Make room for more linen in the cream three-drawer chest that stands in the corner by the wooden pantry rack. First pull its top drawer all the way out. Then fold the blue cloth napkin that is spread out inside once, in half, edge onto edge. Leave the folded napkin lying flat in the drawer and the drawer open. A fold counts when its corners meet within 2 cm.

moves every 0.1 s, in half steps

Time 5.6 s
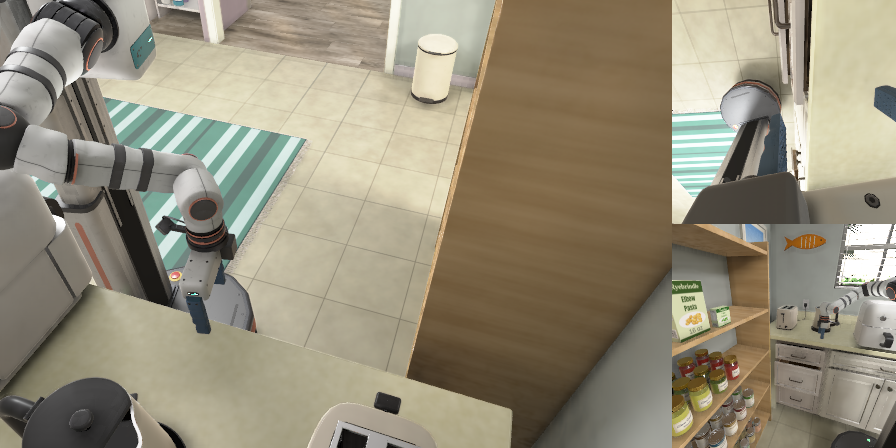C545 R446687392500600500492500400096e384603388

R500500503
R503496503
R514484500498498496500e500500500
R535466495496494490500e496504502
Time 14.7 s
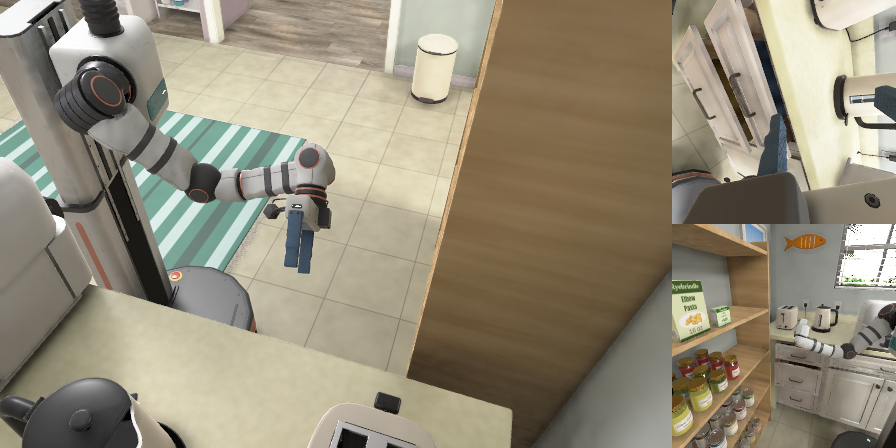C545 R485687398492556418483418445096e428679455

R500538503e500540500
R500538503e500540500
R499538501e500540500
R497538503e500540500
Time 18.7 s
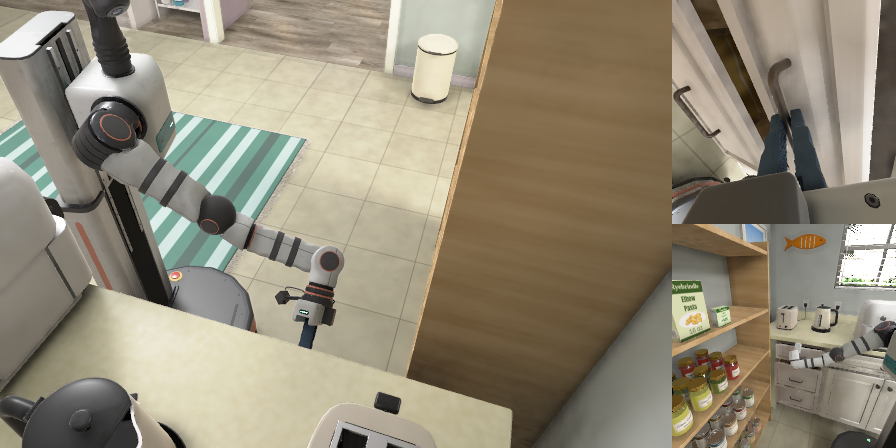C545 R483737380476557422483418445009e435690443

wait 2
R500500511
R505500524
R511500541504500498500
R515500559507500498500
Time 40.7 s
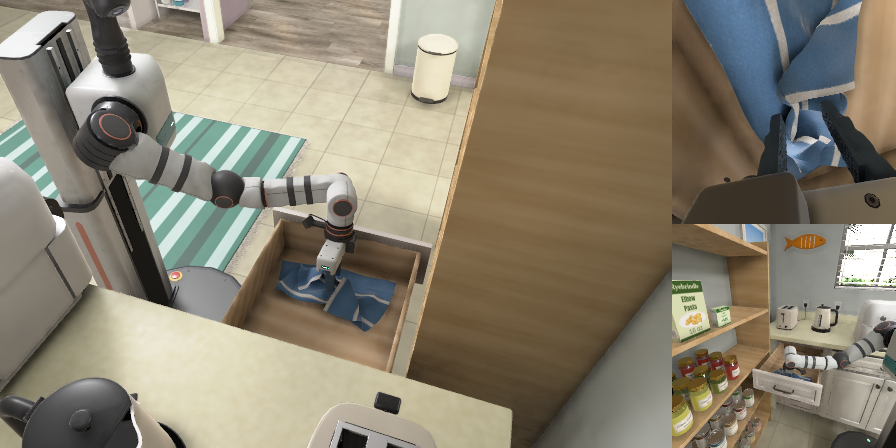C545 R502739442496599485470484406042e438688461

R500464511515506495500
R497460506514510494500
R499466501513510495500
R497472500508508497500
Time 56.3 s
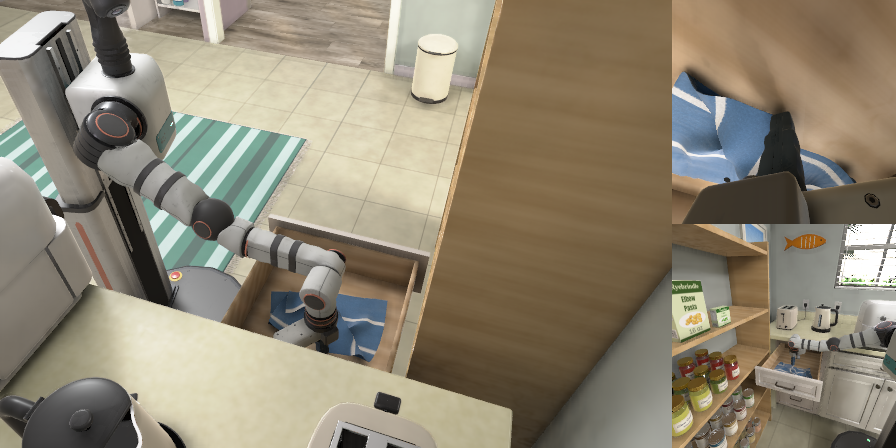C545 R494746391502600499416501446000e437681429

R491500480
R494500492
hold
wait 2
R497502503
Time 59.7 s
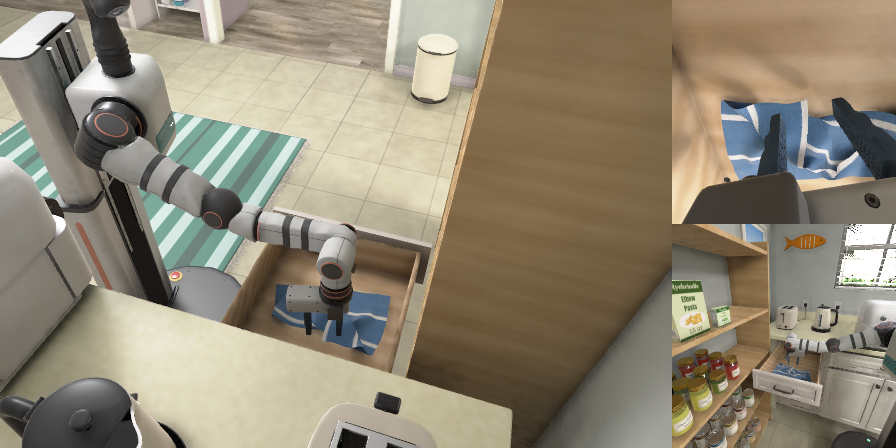C545 R502738399503599488400503503054e440679436

R510510498473482499500
R510510498475482501500
R507514498477484500500
R506518500483488500500
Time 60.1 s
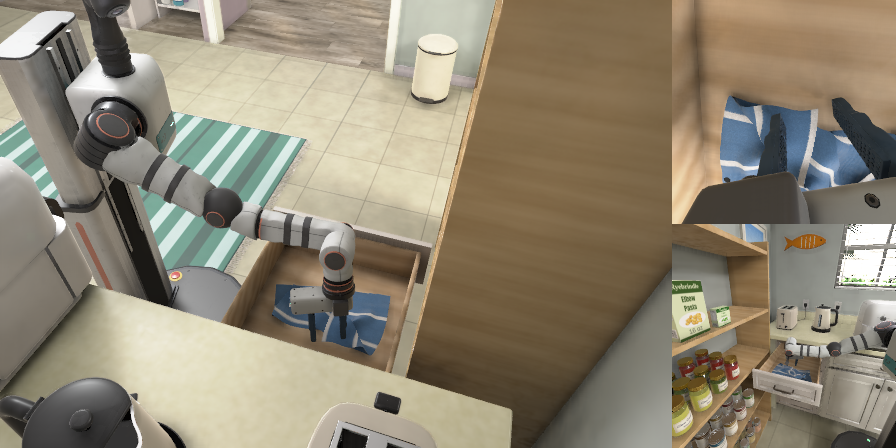C545 R504742399505596471401503489054e440683441

R503520500490494502500
R501518501
R499508501
hold
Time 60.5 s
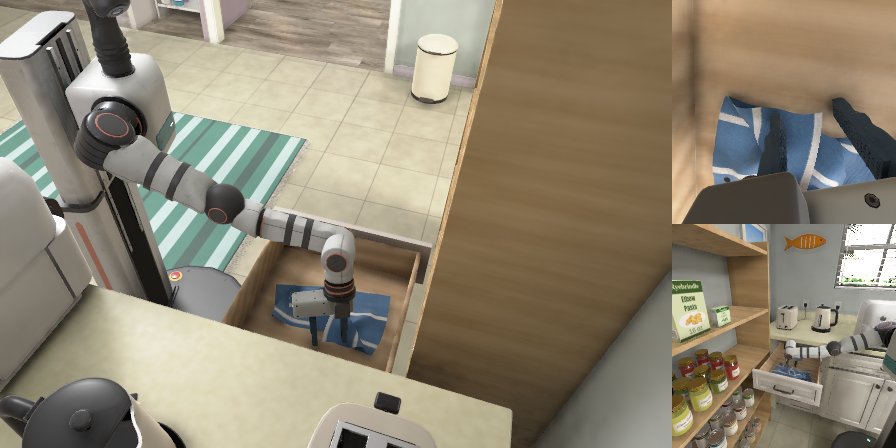C545 R505745399505595468401502488054e441681442

hold
R497502503
R497504503
hold
R497506503
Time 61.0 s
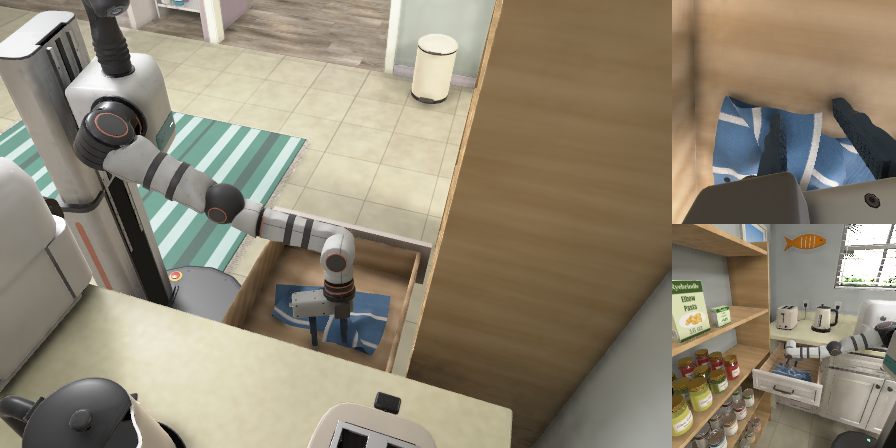C545 R505745399506595468401502488054e441681442

hold
hold
R497506503500500500490
hold
R497506503501500501479
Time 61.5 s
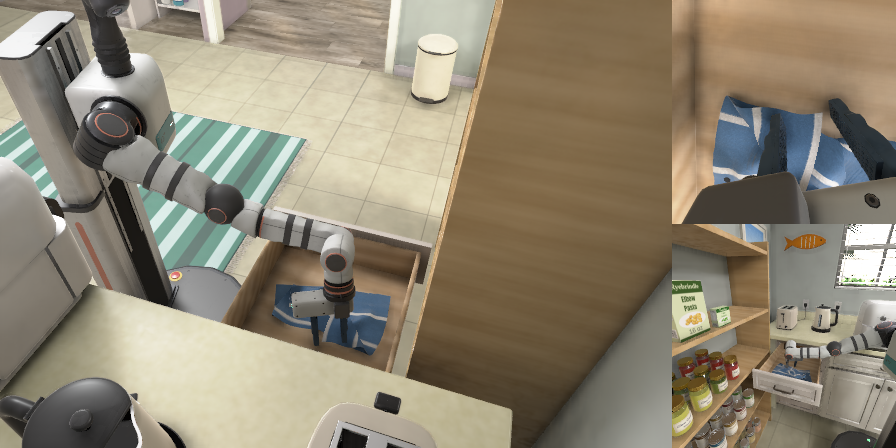C545 R505745399506594468401502488043e441682442

hold
R496506502501500501489
hold
R496506502500500503490
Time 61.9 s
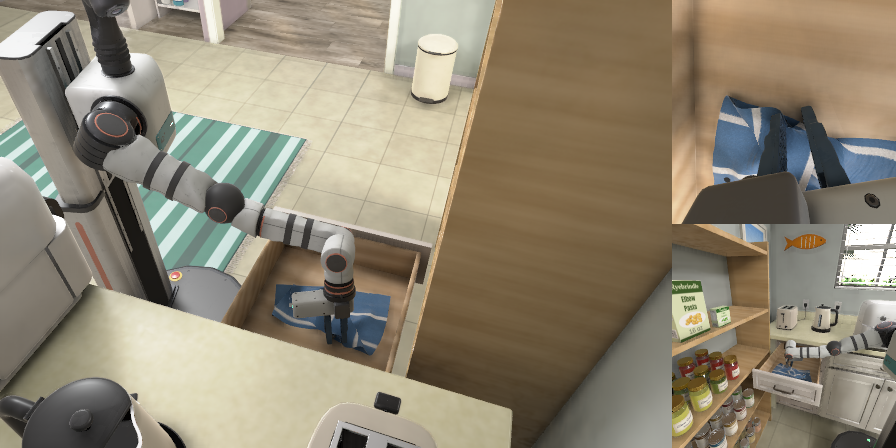C545 R505745399506595468401502488021e441681442

hold
R497506503501500501489
hold
R496506502499502501500
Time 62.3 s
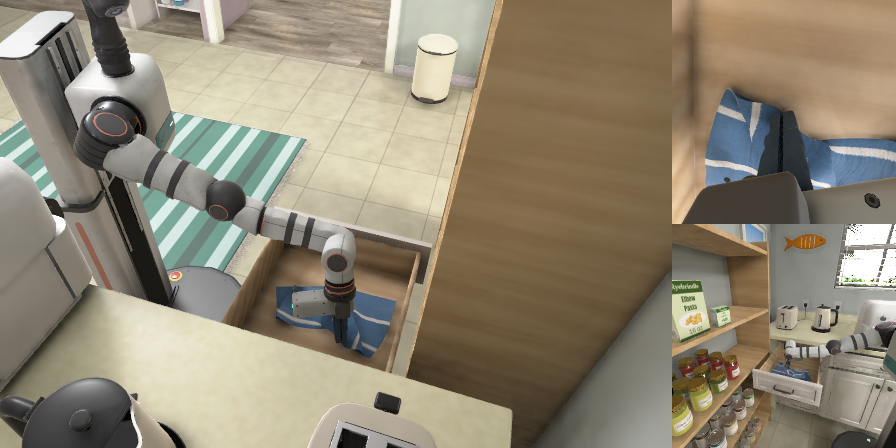C545 R505745399505595469401501488001e442679442

hold
hold
hold
R502486504501496501500
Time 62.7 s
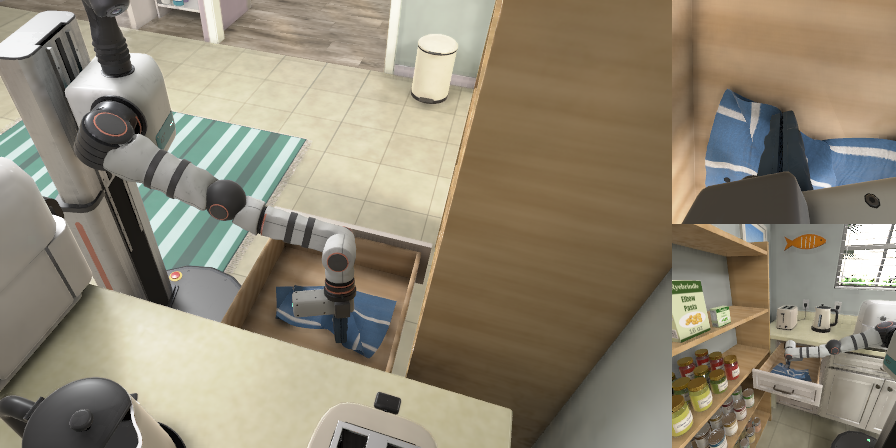C545 R505744399504595468401500488001e442679442

R504474507501492501500
R507464510497484500500
R510462515496474499500
R512466520494470500500
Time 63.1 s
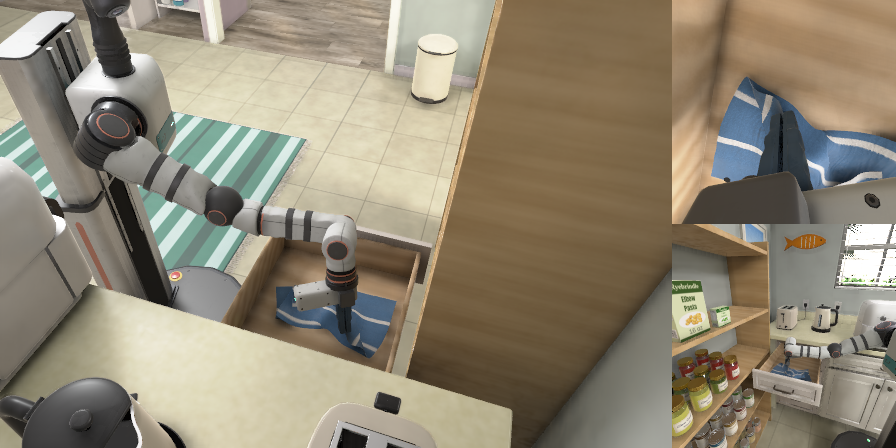C545 R507737401509594467404500473001e440684443

R513470518493468499500
R512476514493472499500
R509482511494478500500
R504488507
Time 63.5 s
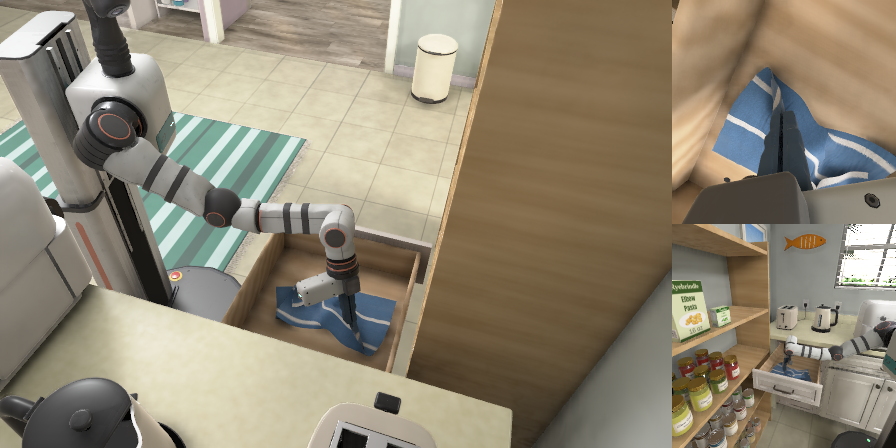C545 R510732404515593466411498455001e438687445

hold
hold
hold
R510490513499488499500
R522480524494476497500
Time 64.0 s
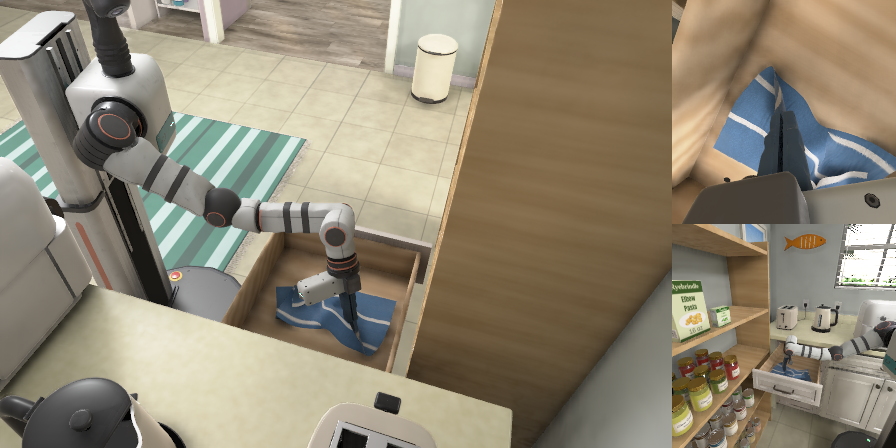C545 R511732405517592466412498452001e438687446

R529476531493472496500
R532478533491470495500
R535490533491466495500
R535502533490468493500
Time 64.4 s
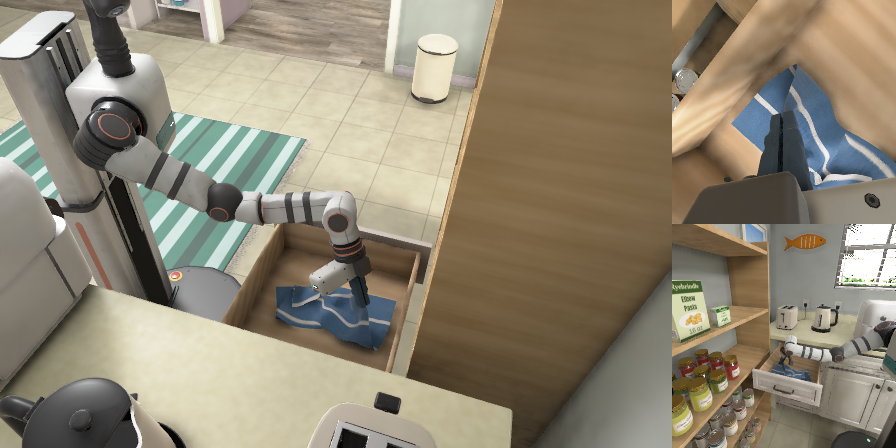C545 R518728412528590466426497433001e439687450

R532506530490472493500
R525508524491478495500
R513504515496488496500
hold
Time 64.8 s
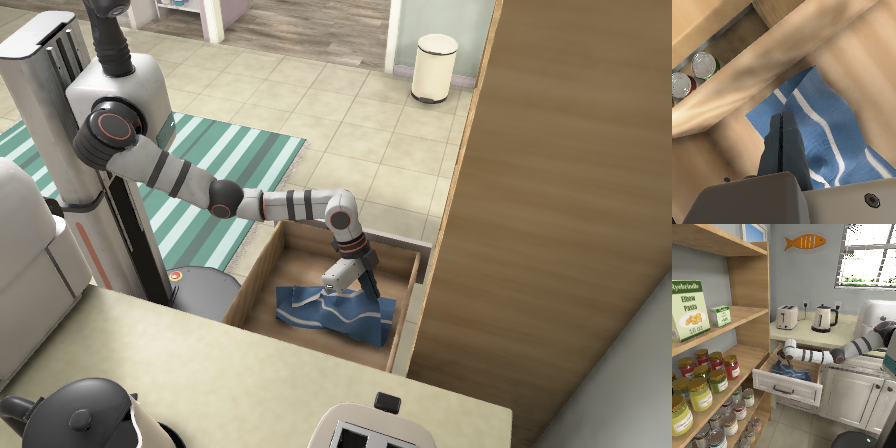C545 R524729417537586466438496422001e439687452

hold
hold
hold
R507504504496488502500
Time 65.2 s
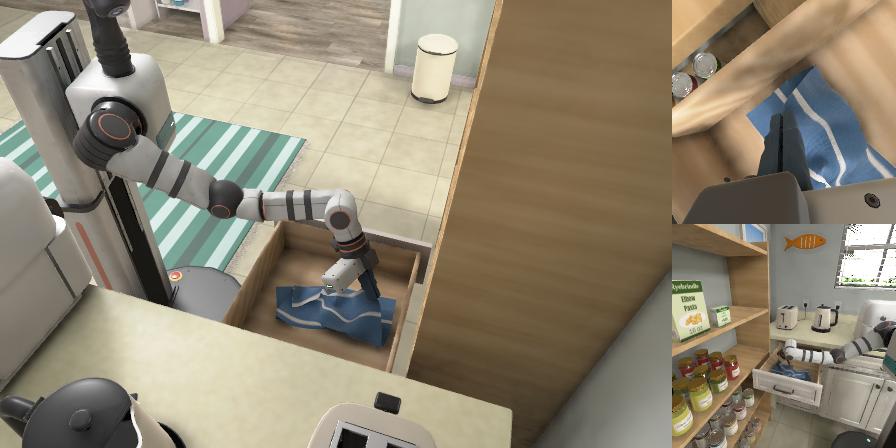C545 R524730417537586466439496421001e438687452

R516512507490476502500
R520518508487470502500
R521520509486466500500
R520520508484468502500
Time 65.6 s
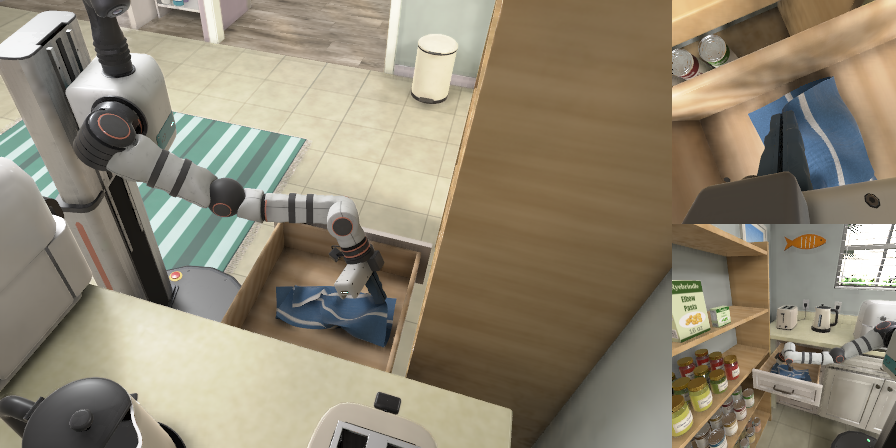C545 R529734418544584467459486410001e439686453

R517522505485470505500
R514524503486472506500
R513524498486476506500
R510522498486478506500
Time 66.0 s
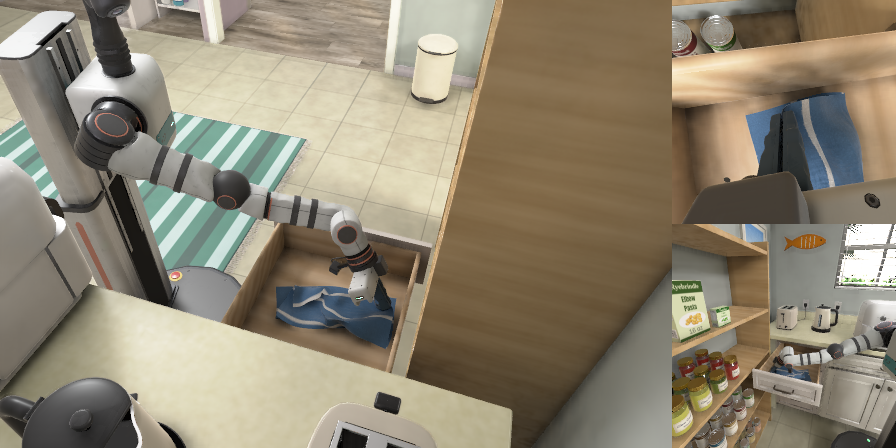C545 R532740418546582467479474406001e443680452

R503516500489480503500e524452495
R499508501494488503500e508476497
Re501494499
hold
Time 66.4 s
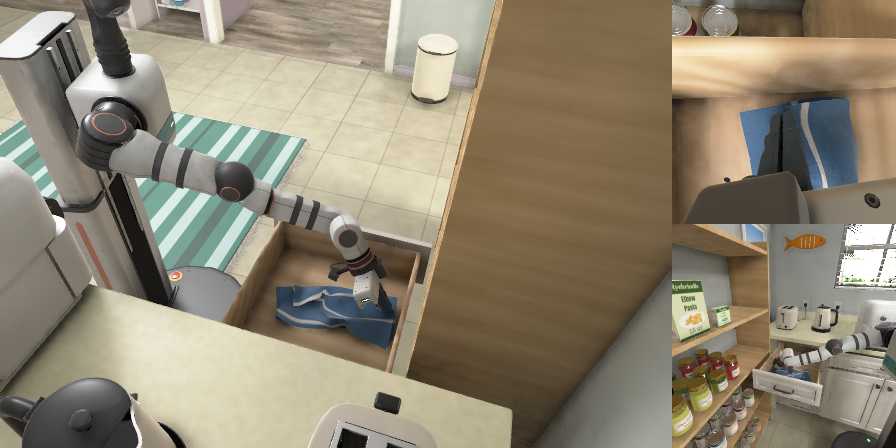C545 R532742418547582468486471405001e445674451

hold
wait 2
R500500508500500497500
R502502516501500496500
R500502511e500500503
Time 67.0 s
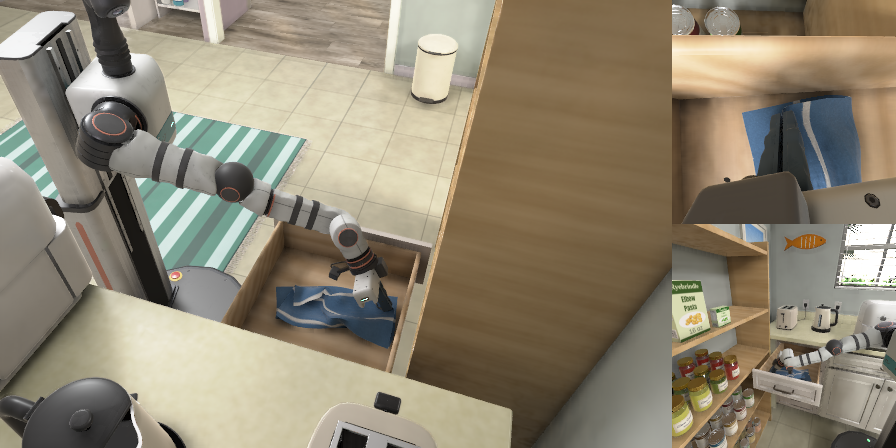C545 R533742420548582468486472405001e445675452

hold
hold
hold
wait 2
R497498503500500500536
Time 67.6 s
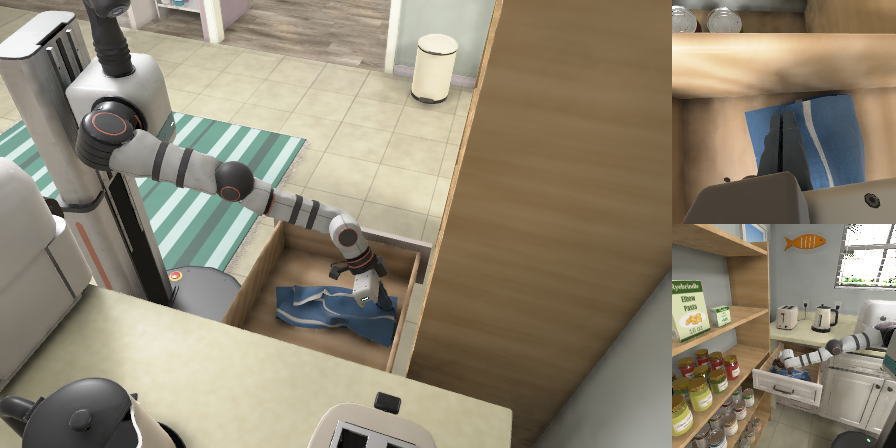C545 R533742420549582468486472405001e445674452

hold
hold
hold
hold
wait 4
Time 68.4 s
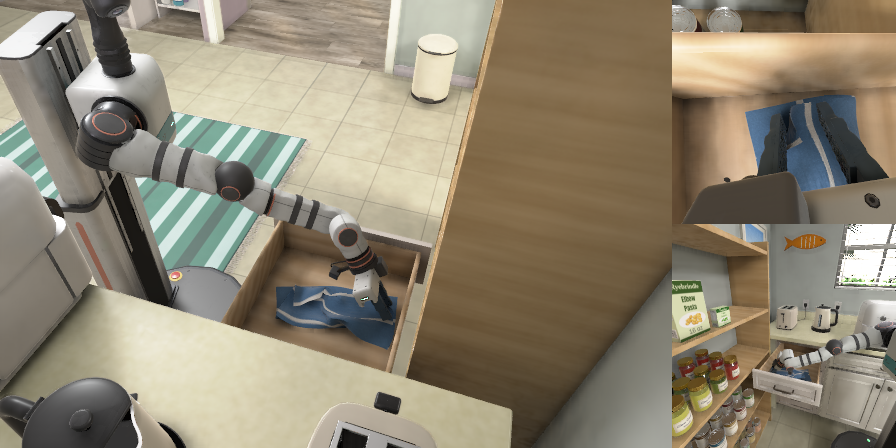C545 R533743420548582468486472405038e445674452

R500490506503502500500e506486500
R504480507507506498500e501494501
R500474508510506498500e482544505
R486468514516510501500
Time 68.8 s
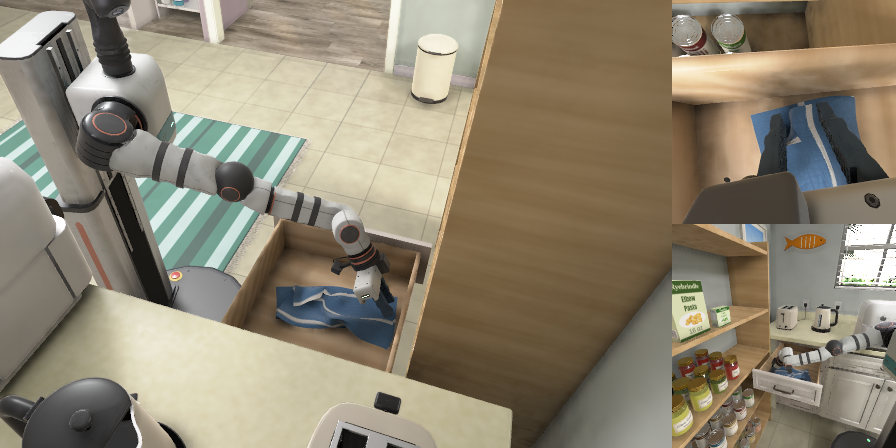C545 R534739421548583471482476404038e444677452

R474456519526518505500
R465456516530526509500
R461466509530530512500
R456480505527534515500
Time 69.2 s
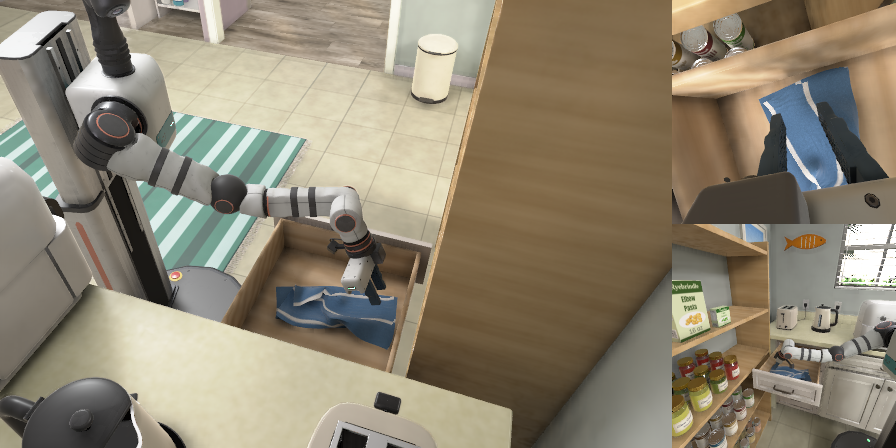C545 R527731424539590481466495406038e441684452

R455492504524536515500
R453496502523538517500
R452496501522538518500
R453494500520538517500
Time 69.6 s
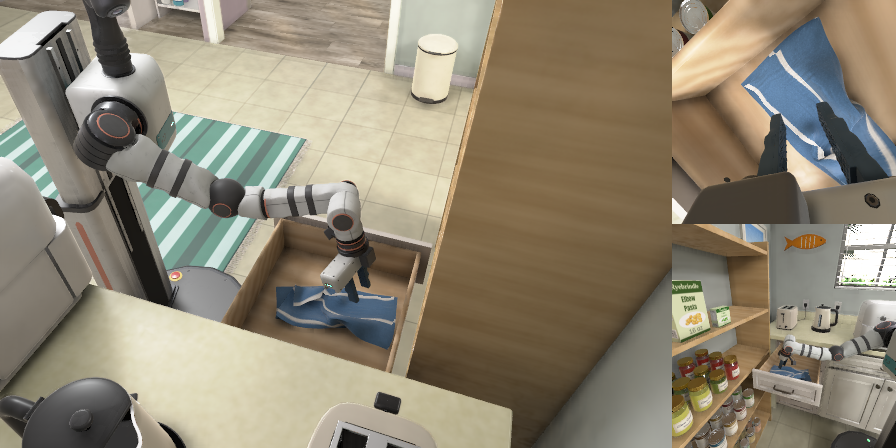C545 R517730424523597489441505420038e440684450

R455496501519538518500
R460496501514532517500
R469496501510524513500
R482498502506516508500
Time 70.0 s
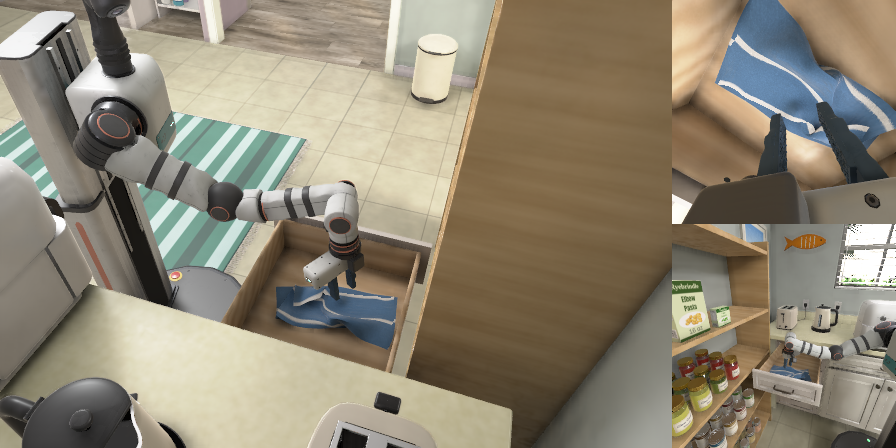C545 R509729424511599496423506437038e440685447

R493498502
hold
hold
R499496501
R499486501e501486499
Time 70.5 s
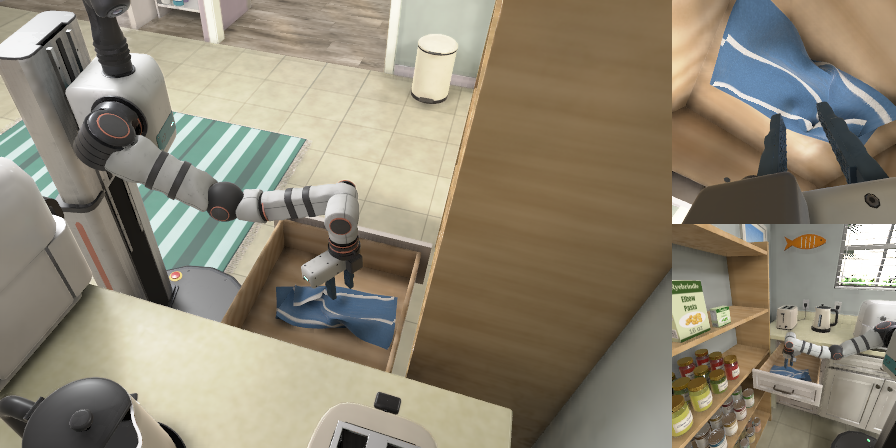C545 R508729424509600497421505439038e440684447

R499470501e501470499
R497456503e501460499
R497448503e501456499
R497450503e501456499
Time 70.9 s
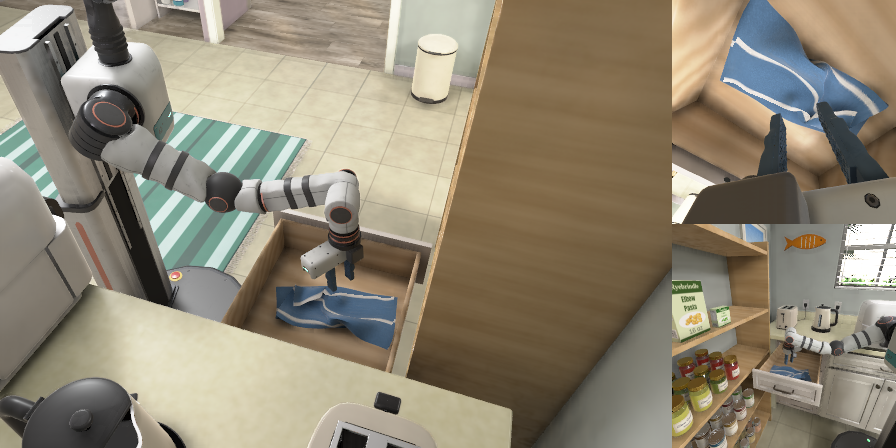C545 R508720424509600496421505439038e440676447

R499456501e501456499
R499462501e500458497
R499472501e499462499
hold
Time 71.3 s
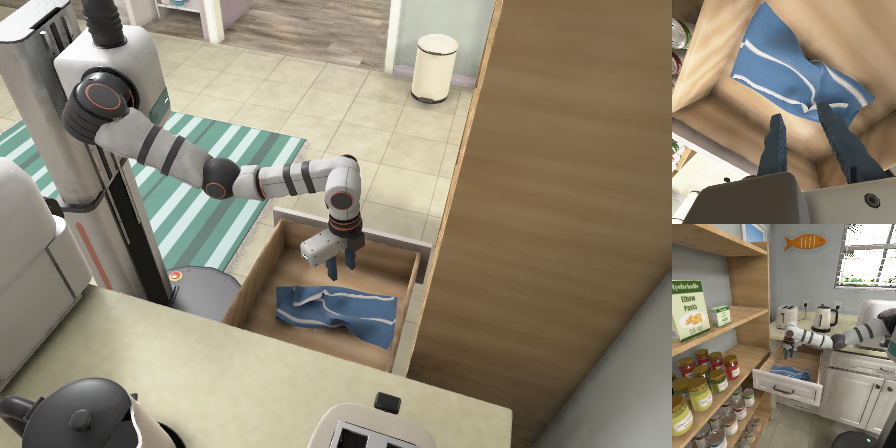C545 R508711424509600497421505439038e440667447

hold
hold
R499496501
hold
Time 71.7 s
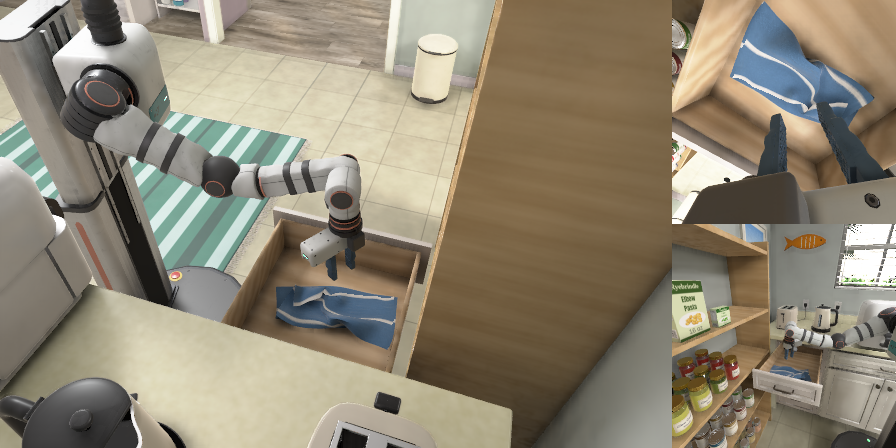C545 R508712424509600497421505439038e440667447

R494500503501500501500
R479510508503502506500
R461524515503504508500
R444538521505504513500
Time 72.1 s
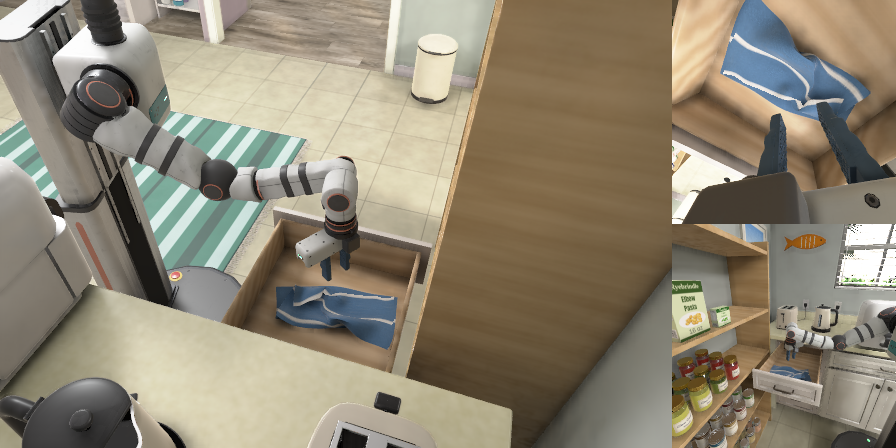C545 R504714425505600498420503441038e438671448

R430546524506506517500
R427548524506506520500
R430546524506506520500
R444538521505504515500
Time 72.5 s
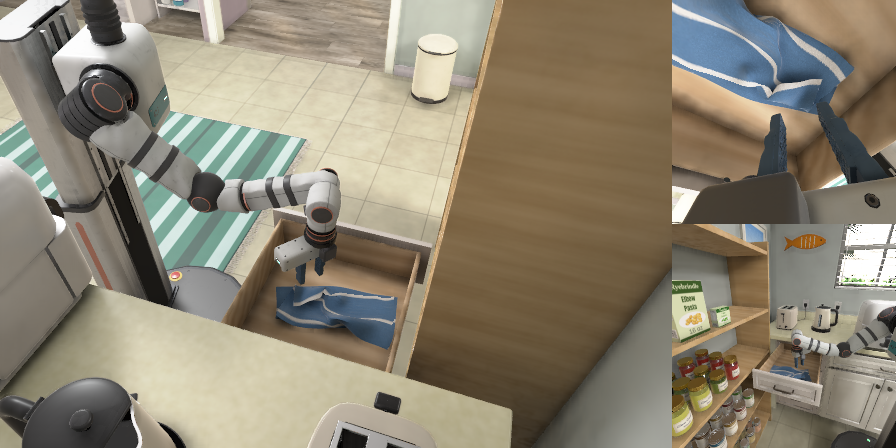C545 R488725430491600502417494444038e429680449

R461526515504504510500
R479512508503502506500
hold
hold
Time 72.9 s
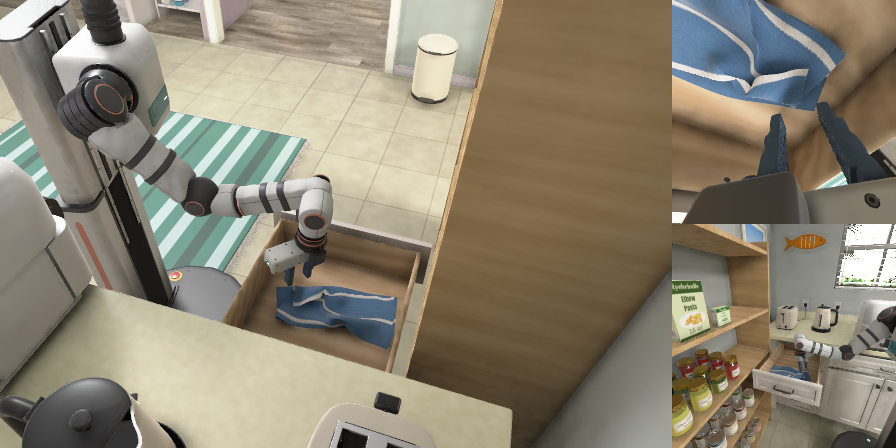C545 R483729432487599505417491446038e427683450

R499498501500498500507
R496500504503484500500
R493504507507468501518
R493506510510456501500
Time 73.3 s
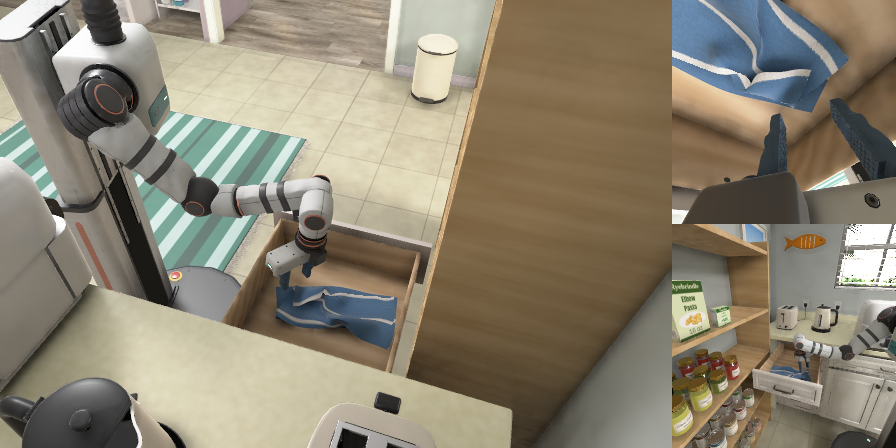C545 R483729432486599506424493435056e426683450

R492508511511448500510
R490508513513444498500
R489508512513444498510
R489508512514446500500
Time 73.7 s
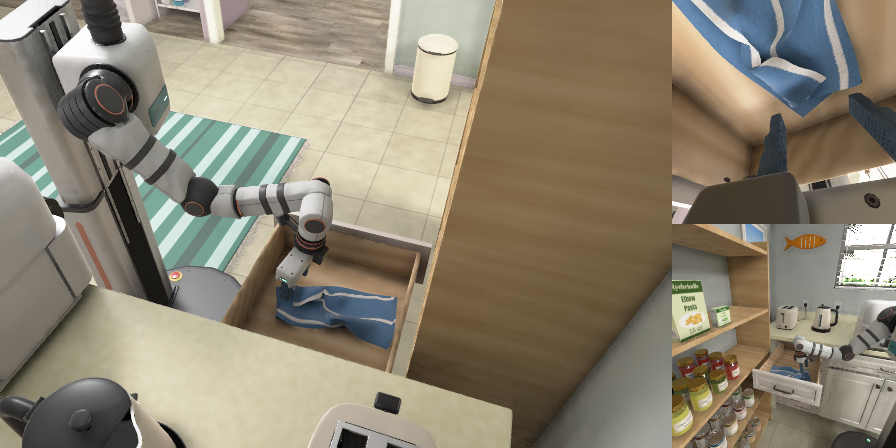C545 R481731434483598509458501409077e426684450

R490510513514448500505
R493520510510456498500
R493530507507468498500
R496532504504484498500
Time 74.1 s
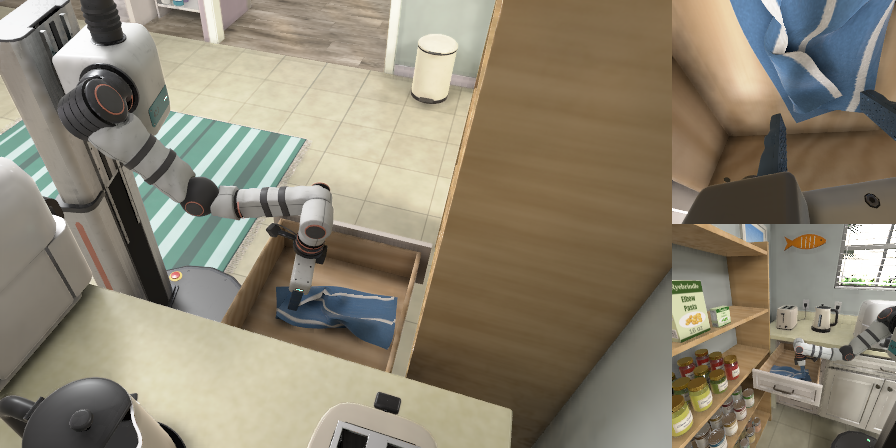C545 R479736436479597511491509401082e426684450

R499530501
R499518501
hold
R499498501
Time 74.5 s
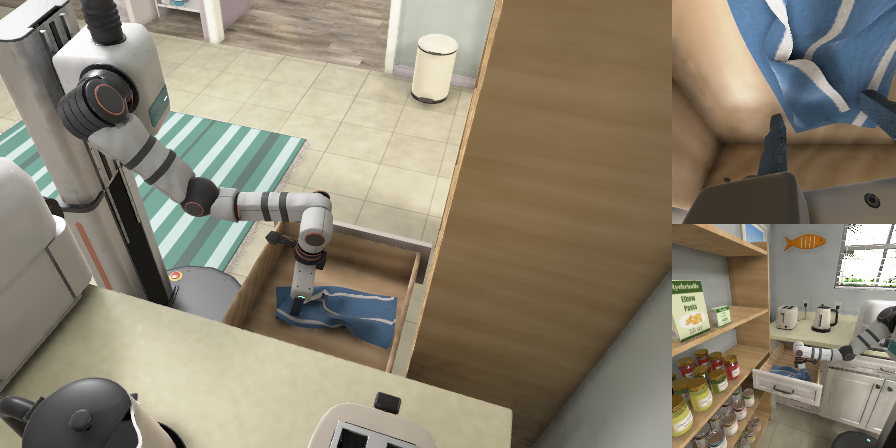C545 R479740436480597512492510401082e426684450

hold
R500498503500500500489
R502502507499500499500
R503506514496500499468
R503506520494498500500
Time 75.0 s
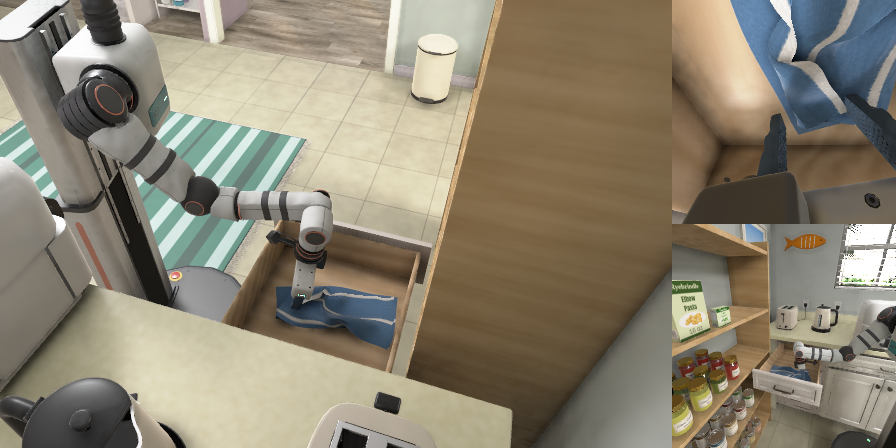C545 R480741438480597510492509401054e426684452

R502502518492498500500
R499500513
hold
hold
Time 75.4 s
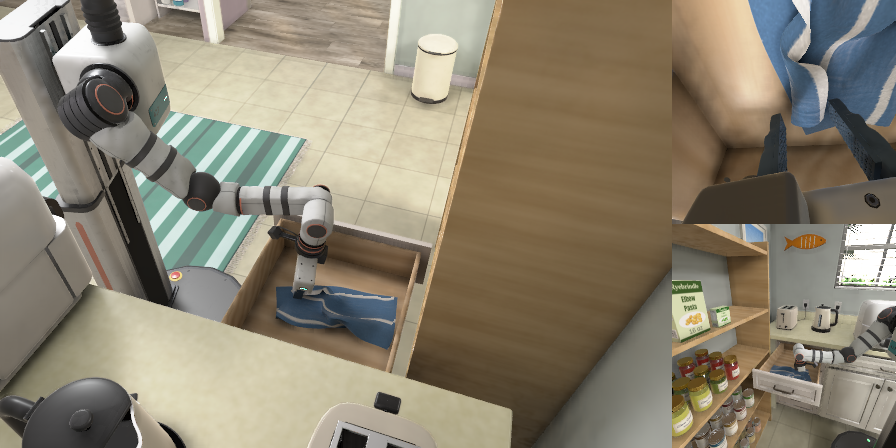C545 R480742440480598506493505400050e426684454

hold
hold
R497506503494498500494
R496512502489498500500
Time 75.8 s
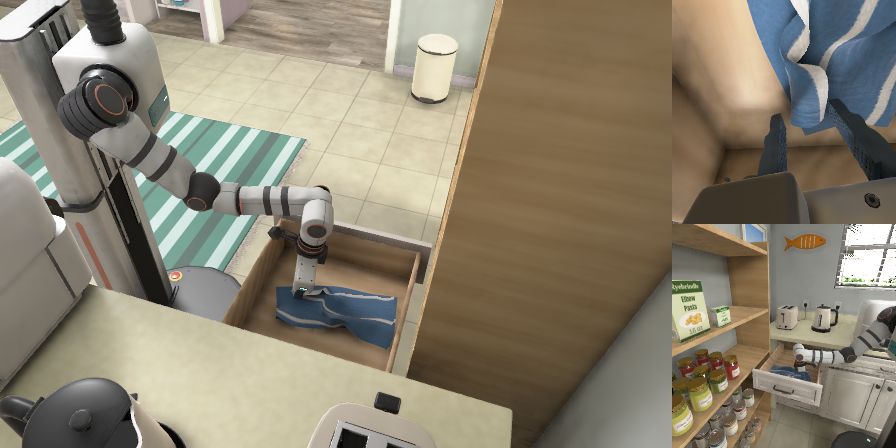C545 R480742440480598505494504400050e426684455

R496508502492498500500
hold
hold
hold
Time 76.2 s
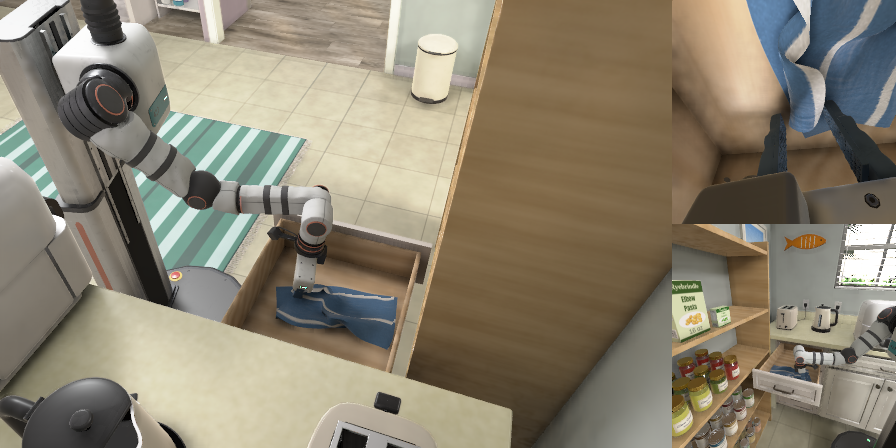C545 R479743440480598501495500400044e425684456

hold
hold
R499500501500500500489
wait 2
R499498501
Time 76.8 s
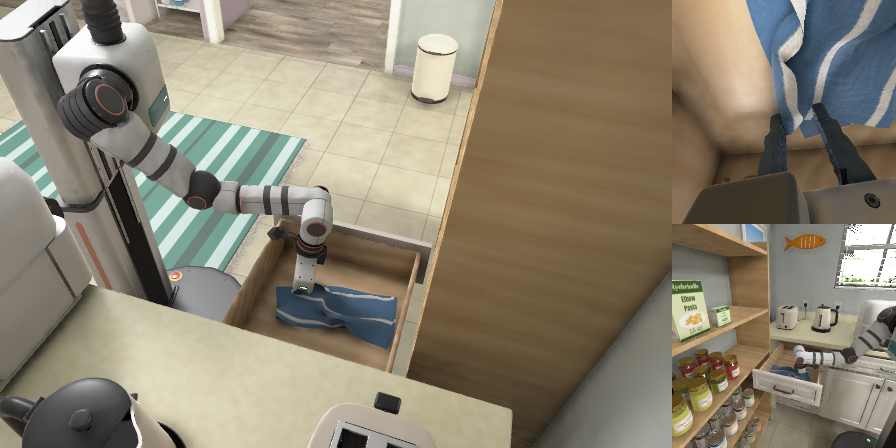C545 R479744440479598501495500400033e426684456

R499498501500500500489
hold
hold
hold
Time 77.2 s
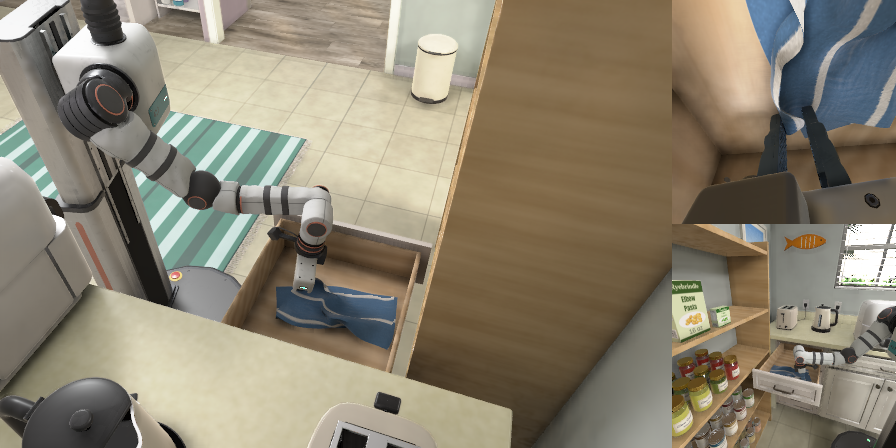C545 R479744440479598501495500400022e426684456

R499498501500500500489
hold
hold
hold
